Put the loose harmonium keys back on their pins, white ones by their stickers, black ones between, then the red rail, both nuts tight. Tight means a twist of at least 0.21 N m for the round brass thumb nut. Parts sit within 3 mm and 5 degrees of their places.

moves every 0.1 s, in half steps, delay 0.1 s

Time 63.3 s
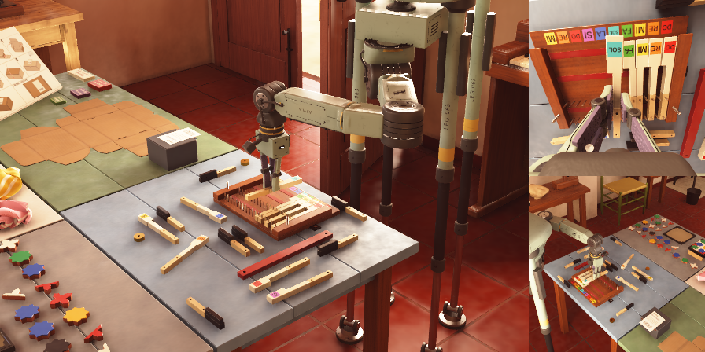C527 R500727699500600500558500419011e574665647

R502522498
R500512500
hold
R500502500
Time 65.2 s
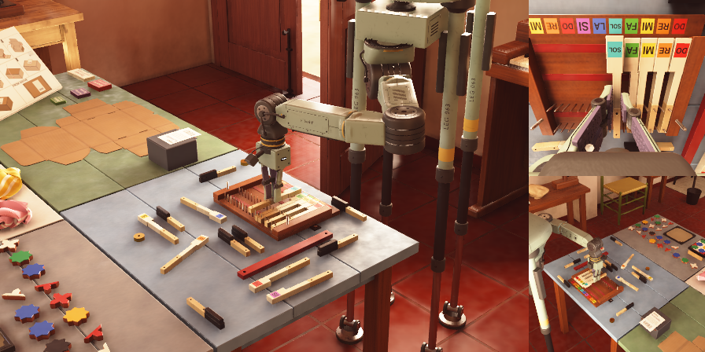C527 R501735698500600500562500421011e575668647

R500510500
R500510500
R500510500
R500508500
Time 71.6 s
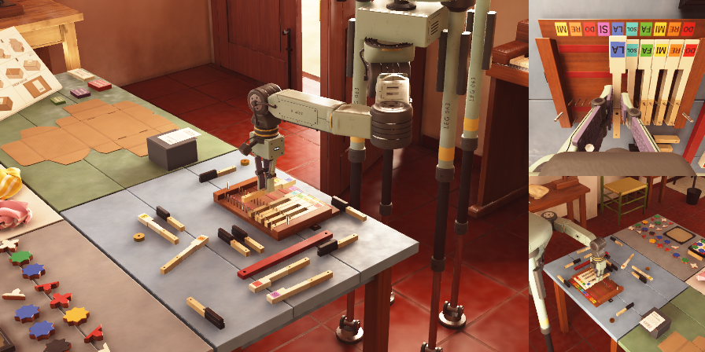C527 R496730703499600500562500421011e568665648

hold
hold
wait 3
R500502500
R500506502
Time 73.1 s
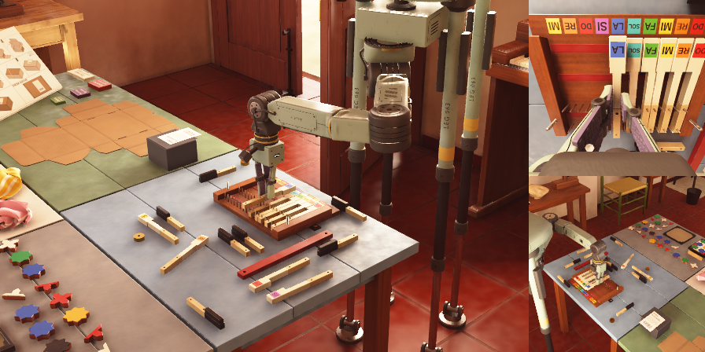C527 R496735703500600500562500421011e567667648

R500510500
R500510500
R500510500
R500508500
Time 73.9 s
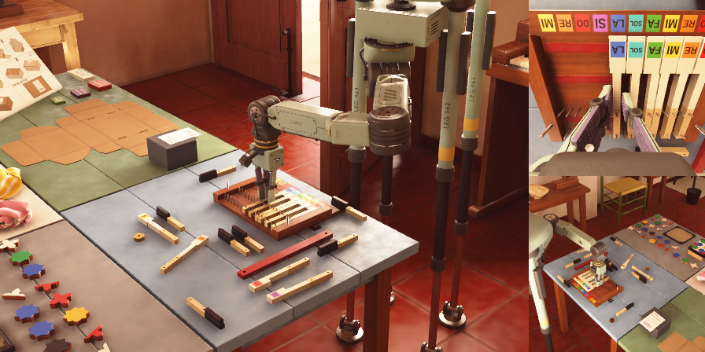C527 R496738703500600500562500421017e567669648

hold
hold
R500490500e504504498
R500478498
R503460490
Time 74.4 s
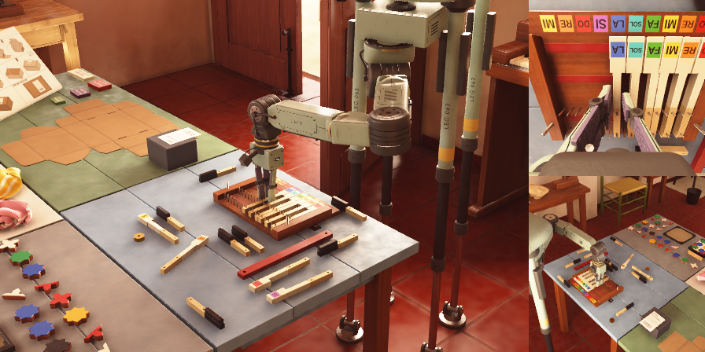C527 R496737703500600500562500421017e567669648

R505446477500500500507
R510456448
R514476420
R519494393
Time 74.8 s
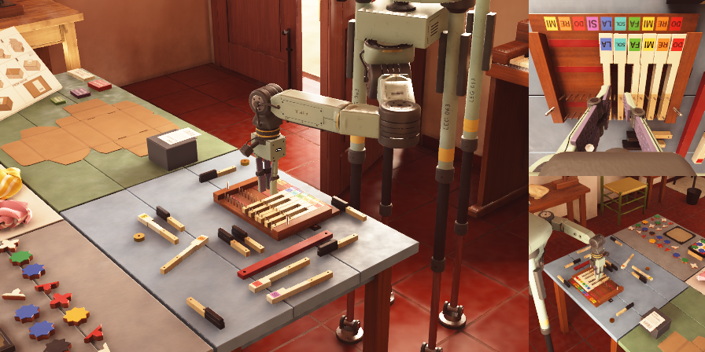C527 R498728696500600500562500421023e572665647

R524498380500502500500
R526500370
R525500374
R524500370
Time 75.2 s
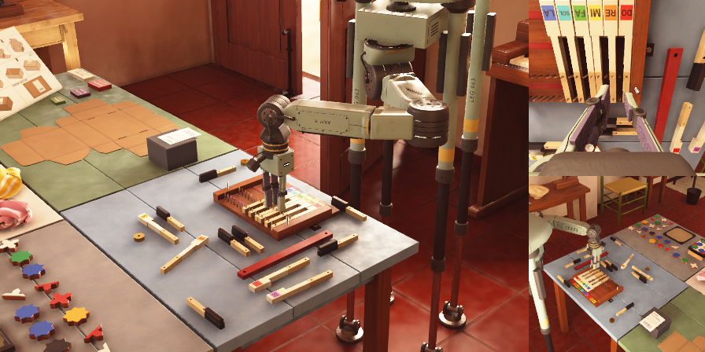C527 R503727671500600500561501421024e589665648

R525500372500502500500e541506507
R524500370e533508506
R524500370498502500500e519504504
R525500372e508504501
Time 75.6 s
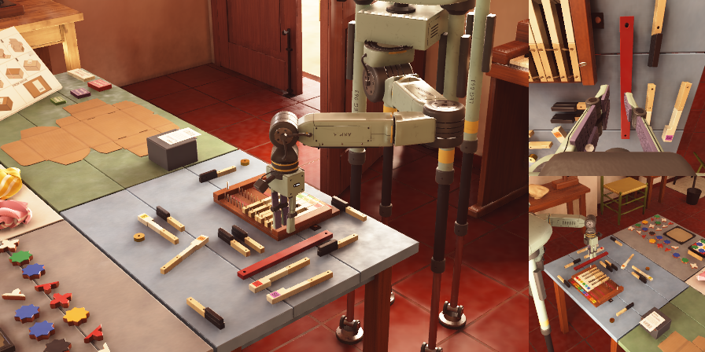C527 R508727645499600501560501420024e598666649

R525502372
R523510378498502500500
R522518382
R515524409
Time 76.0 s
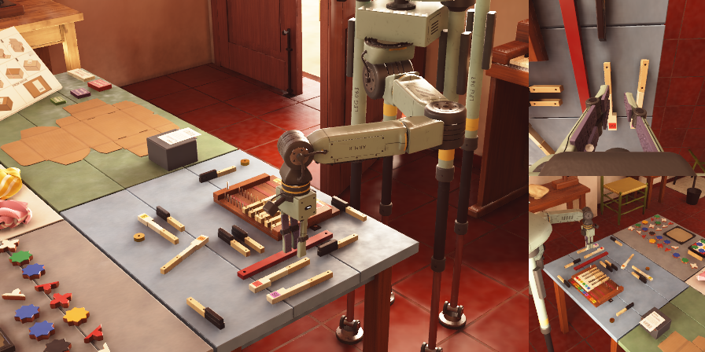C527 R513728618500600501560501420024e599667649

R510526436
R506522467
R501514488
R498506498
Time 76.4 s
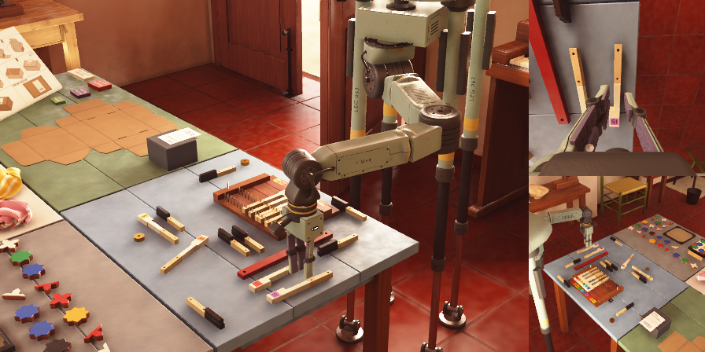C527 R515733607500600501559501420024e596669649

hold
hold
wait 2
R500502500
R500508500500502500500
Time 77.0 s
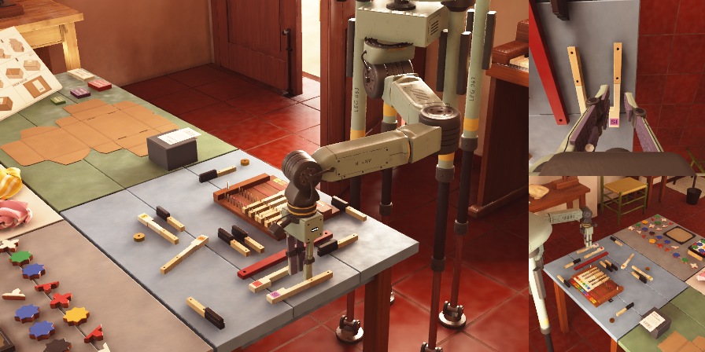C527 R515734607500600500559500420024e596670649

R498518500
R498526500500502498500
R498530500
R500530500500502500500
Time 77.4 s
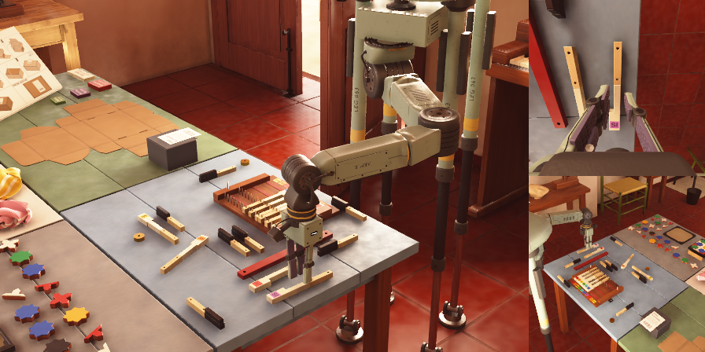C527 R515737607500600500558500419024e595671649

R500522500
R502512500500500500476
hold
R500502500
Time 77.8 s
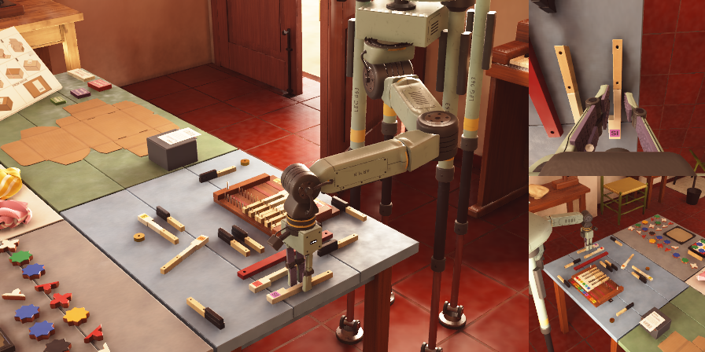C527 R515741607500600500558500418024e595673649

hold
hold
hold
hold
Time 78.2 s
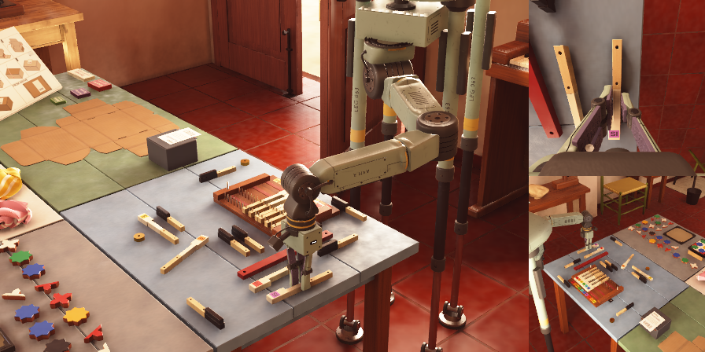C527 R515741607500600500558500419012e595673649

hold
R500492500
R500480500
R499454504500504500500
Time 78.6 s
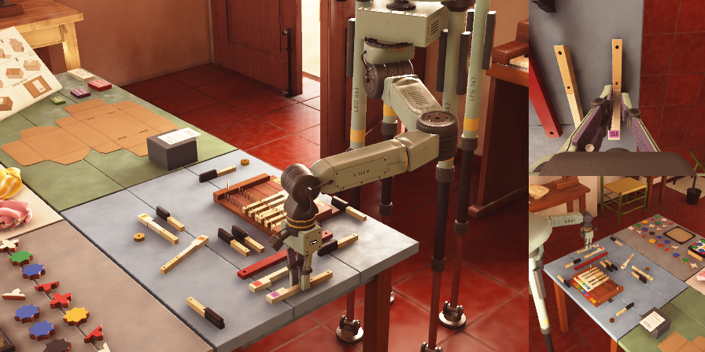C527 R515741607500600500558500419012e595673649

R497434512500512500500
R492432537500532500500
R485444562500554500500
R479468591500578500500
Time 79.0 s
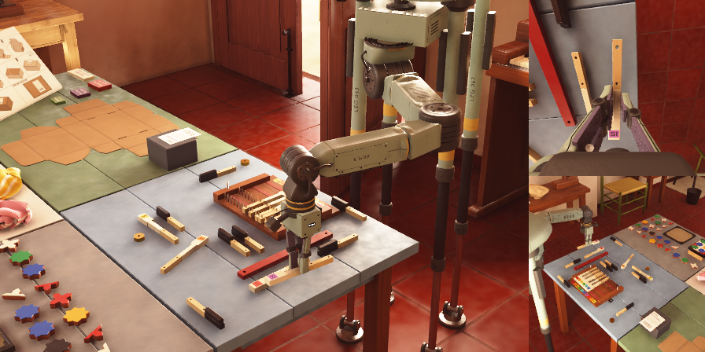C527 R514730610500600500549500413011e596667649

R475486608502594500500e510498503
R474498618502604500500e506508501
R473500622502606500500e494506499
R472500620502604500500e488502497
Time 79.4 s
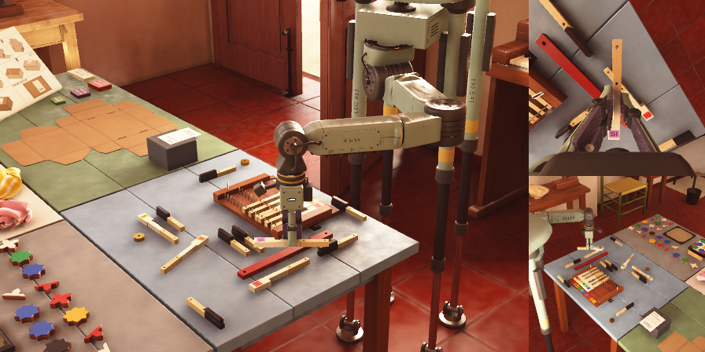C527 R510726631500600499488499401011e598666649

R472502620502604500500e473508495
R472500618502604500500
R472498618502604500500
R472502620502604500500
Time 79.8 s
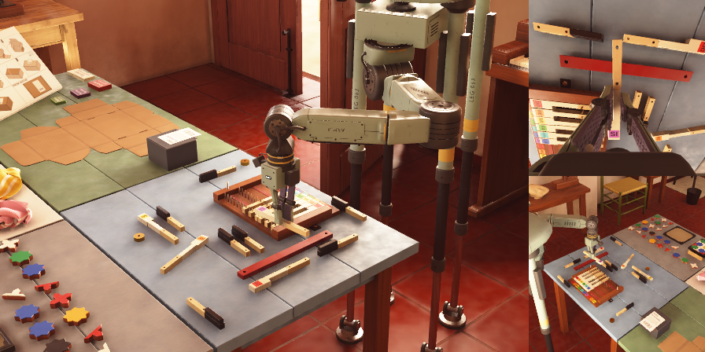C527 R504725656500600499424499436011e594666648

R472500620502604500500
R473500622502606500500
R473500622500606500500
R474500620500604500500e414508503
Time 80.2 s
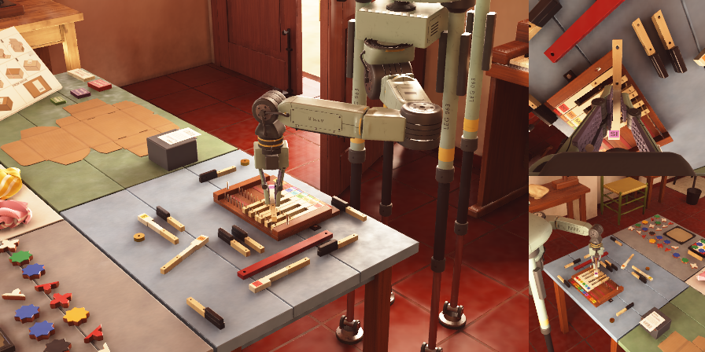C527 R499725677500600500400500495011e583666647

R475502612502598500500
R479506593502580500500
R484514570502562500500
R491520541500536500500
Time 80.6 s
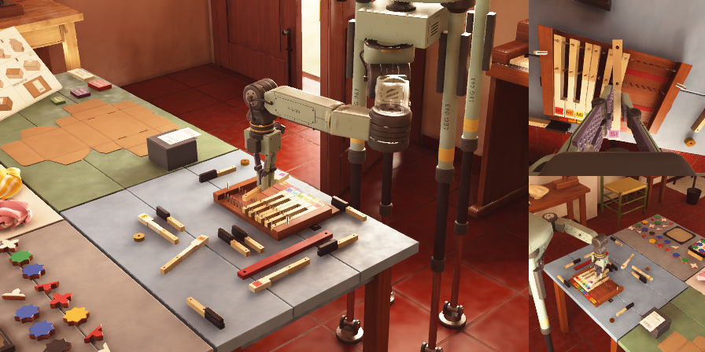C527 R493726703500600500426500567011e565667648

R496524517500516500500
R499520504
R500514502
hold
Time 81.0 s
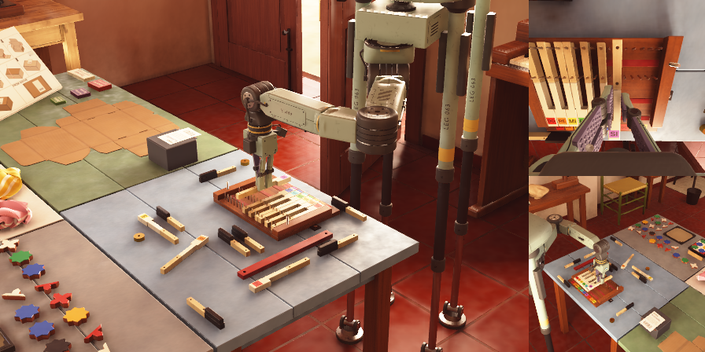C527 R492730709500600500438500579011e560669649

hold
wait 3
R500502498
R500504498
R500508498
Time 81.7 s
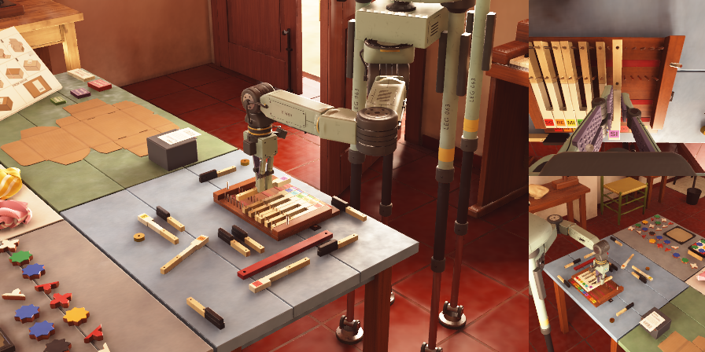C527 R492731709500600500438500578011e560670649

R500510500
R500510500
R500510500
R500510500
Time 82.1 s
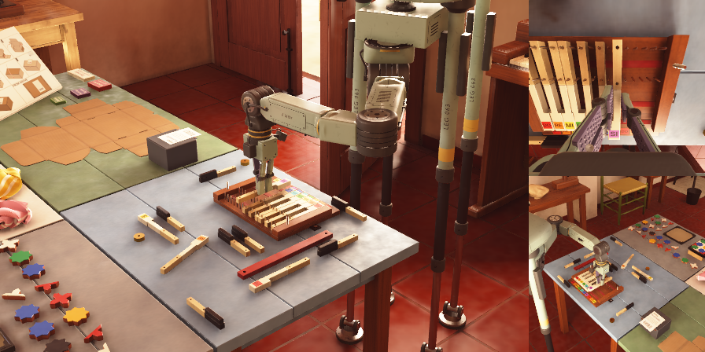C527 R492733709500600500438500578011e560670649

R500510500
R500510500
R500510500
R500510500
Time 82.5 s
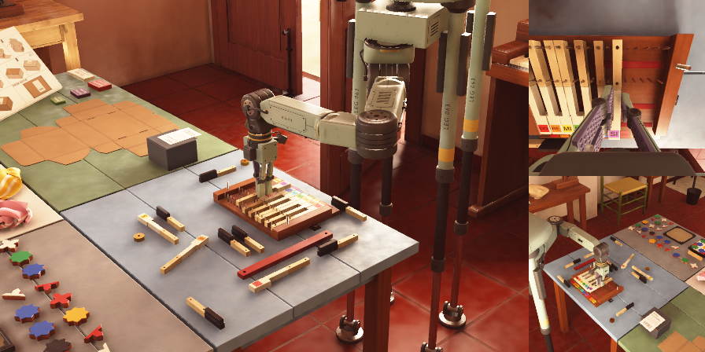C527 R492735709500600500438500578011e560671649

R500510500
R500510500
R500508500
R500504500500500500510
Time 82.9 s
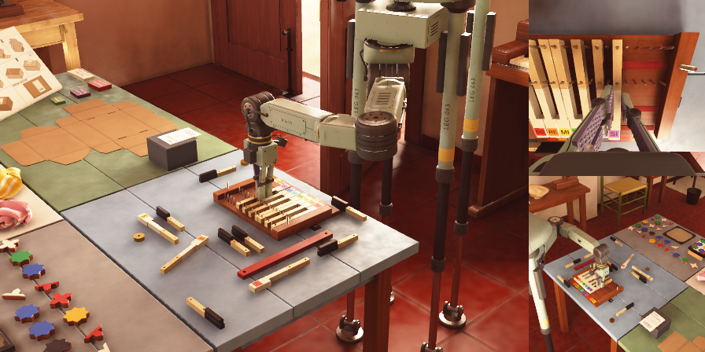C527 R492737709500600500438500578011e560672649

R500502500500500500505
hold
hold
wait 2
R500492500
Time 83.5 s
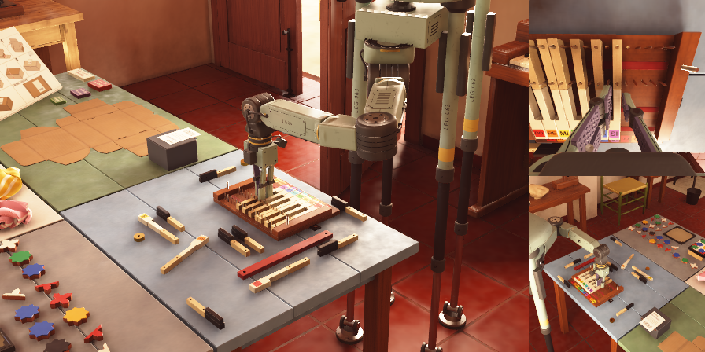C527 R492738709500600500438500578017e560673649

R500480498
R501462492
R502450482500500500507
R505458457e534488494
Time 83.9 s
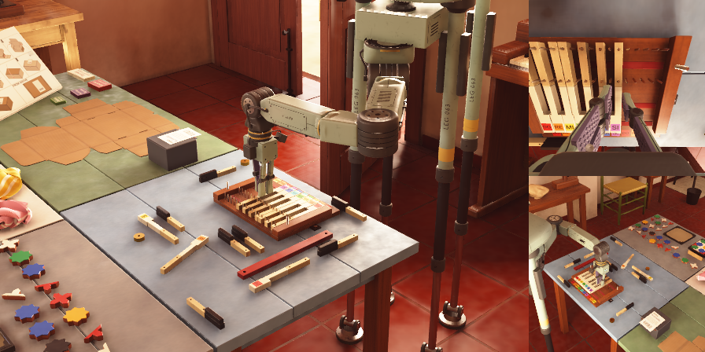C527 R492732707500600500438500578017e561671649

R508472433e553494491
R511488406
R514496387
R515500379500500500500
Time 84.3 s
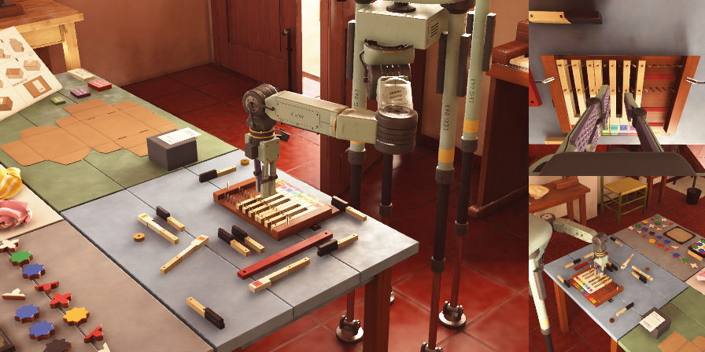C527 R494727692500600500438500578024e571668648

R516500381
R513500379
R513500377
R515502375
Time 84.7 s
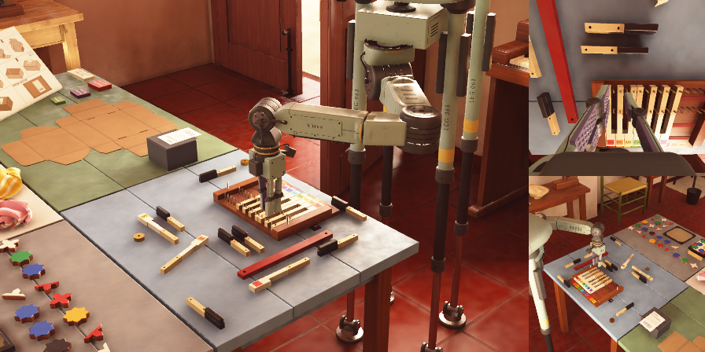C527 R497727667500600501438499578024e584668647

R515500377
R515500377
R516502381
R514510385
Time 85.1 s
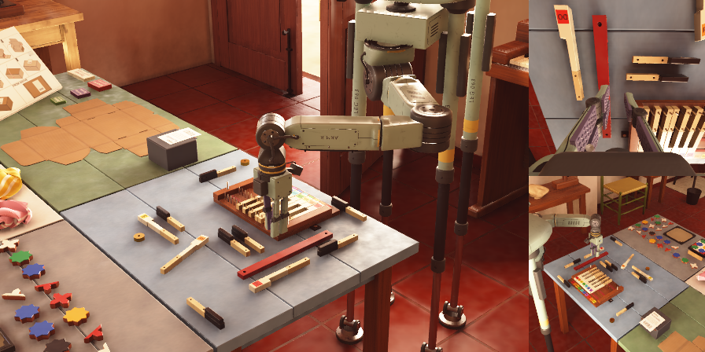C527 R500727642500600501438499578024e590668648

R513520394
R508526420
R504526447
R501520474
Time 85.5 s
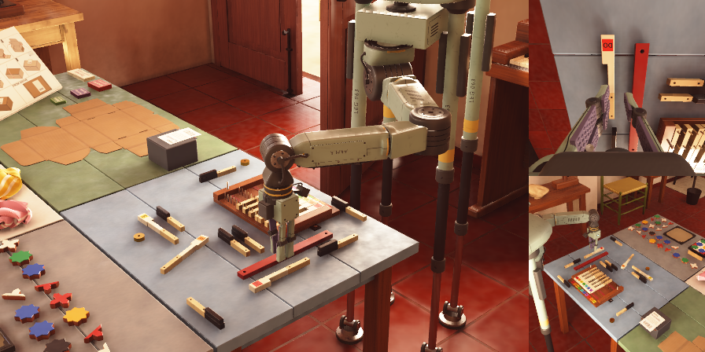C527 R503731622500600501438499578024e590670648

R501512490
R500506498
hold
hold
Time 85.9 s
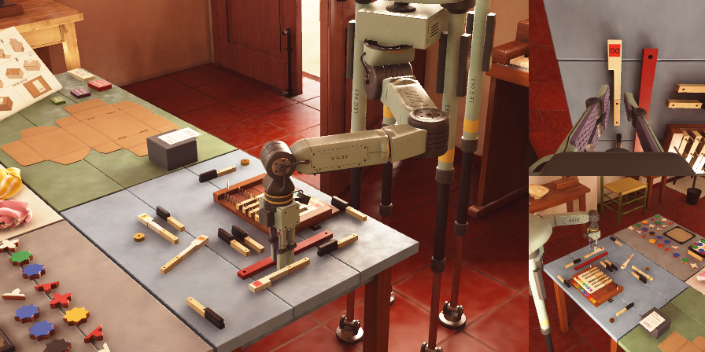C527 R503734620500600500438500578024e589671648

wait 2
R500502500500502500500
R500506500
R500516500e498518500
R498524500e498520500
